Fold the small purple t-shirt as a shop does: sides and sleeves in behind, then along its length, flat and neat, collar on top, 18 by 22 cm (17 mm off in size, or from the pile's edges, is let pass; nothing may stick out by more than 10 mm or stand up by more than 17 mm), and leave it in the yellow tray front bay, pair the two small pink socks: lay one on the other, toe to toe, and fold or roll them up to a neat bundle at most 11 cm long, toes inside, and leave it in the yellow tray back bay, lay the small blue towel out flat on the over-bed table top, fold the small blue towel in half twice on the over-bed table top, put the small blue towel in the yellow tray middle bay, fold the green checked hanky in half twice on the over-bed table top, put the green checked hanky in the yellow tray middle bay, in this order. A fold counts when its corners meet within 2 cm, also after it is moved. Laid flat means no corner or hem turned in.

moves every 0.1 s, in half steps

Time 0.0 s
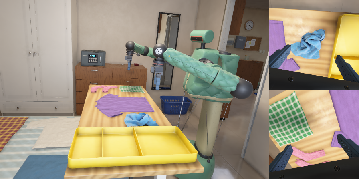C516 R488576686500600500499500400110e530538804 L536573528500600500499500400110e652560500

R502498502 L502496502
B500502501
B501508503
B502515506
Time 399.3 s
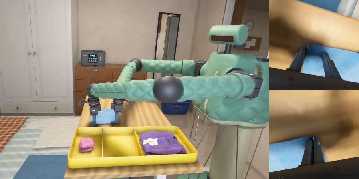C516 R476635522493600499517500402003e505558644 L443637515502600508480493598040e538549435

L501502512
L501502512504502500497
L501502512
L501502510504500500497
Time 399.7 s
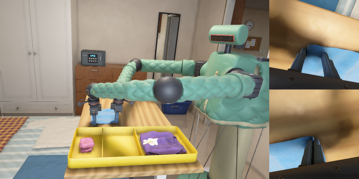C516 R476635522493600499517500402003e505558644 L443637516503600509480492598036e538550435

L501502510
L501502510504502501497
L501502512
L501502510502500500497
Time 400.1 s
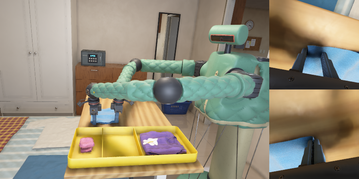C516 R476635522493600499517500402003e505558644 L442637517502600510481491598033e538550435

L501502512502500500500
L501502510504500501497
hold
L503502506502502500497
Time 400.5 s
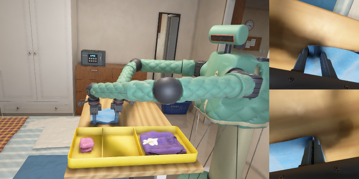C516 R476635522493600499517500402003e505558644 L442637518502599510480490598029e538550435

hold
L503502506502500500497
hold
L502502504502500500497
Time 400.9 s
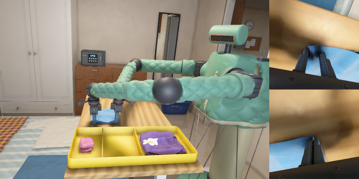C516 R476635522493600499517500402003e505558644 L442637518502599510480490598025e538550435

hold
L502502504502500500497
hold
L502502504502502500497
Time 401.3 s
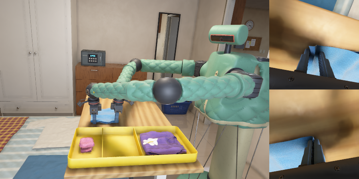C516 R476635522493600499517500402003e505558644 L442637518502599510480490598021e538550435

hold
L502502504502500502497
hold
L502502504500500500497
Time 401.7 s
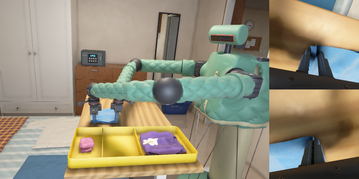C516 R476635522493600499517500402003e505558644 L442637518502599511481490598016e538551435

hold
L502500504502500500497
L502500504502500500492
L502500502500500500493
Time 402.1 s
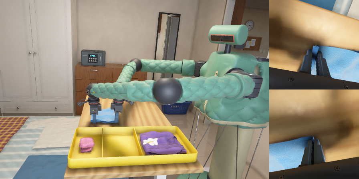C516 R476635522493600499517500402003e505558644 L442637519502599511480490598010e538551435

L502500502500500500494
L502500504498500500495
L502500504496500499500
R502498502 L501496506496500499500
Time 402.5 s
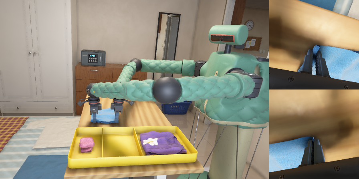C516 R476635522493600499517500402003e505558644 L442636519502600509480491598008e537550436

R502496502 L500492504496500499500
R502492500 L502486502496502497500
R502486500 L502482500496502497500e489494526
R502484502 L502478500496500499500e489494524
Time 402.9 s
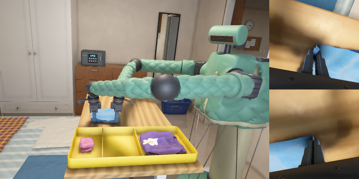C516 R476633522493600499517500402003e505557645 L442634520504600506481494598007e536548438

R502484504 L502478502494500499500
R502486502 L502484502
L502494502500500500490
hold
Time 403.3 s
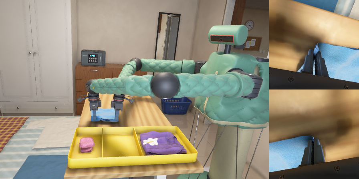C516 R476631522493600499517500402003e505556645 L442632520505600505481496598005e536546439

hold
hold
hold
R502494500 L502492500498500500500
R500488502 L502488500
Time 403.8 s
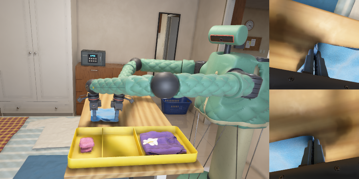C516 R476631522493600499517500402003e505556645 L442631520505600504481497598005e536546439

R500480504500498500500 L500484504498498498500
R499472506 L501478506498496496500
R497462510500498502500 L500468512496498497500
R498458516498498502500 L498464514492500497500
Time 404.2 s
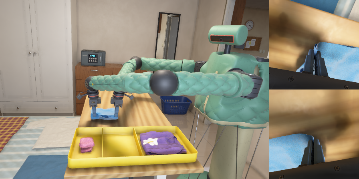C516 R475625524492600499519500402003e506553647 L441626522507600502480500598005e535544442

R497456523494498501500 L497466521490500497500
R496460529490500499500 L497470525490500497500e477490557
R494464531488500500500 L495472527489500495500
R494468535488498500500 L496472531487502496500
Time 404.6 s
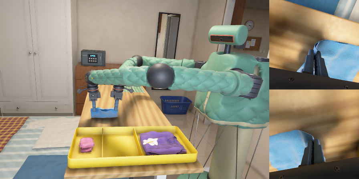C516 R474617530492599491520493402003e508551656 L440620527510599494480508598005e532539450

R495470537488498500500 L496478531488502498500
R495474537488498500500e516504546 L498480531488502498500
R495480537486500498500 L498484531487500496500
R495484537486500498500 L496486531485500496500
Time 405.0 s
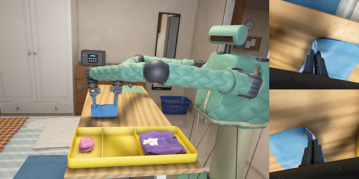C516 R472612539493598481520482404003e512551668 L439617534513598484481518596004e528537461

R496490535488498500500 L495492527488502498500
R497492527492498501500 L499494520492502499500
R500496514494500499500 L501494510
R501496506 L500496504498500500500
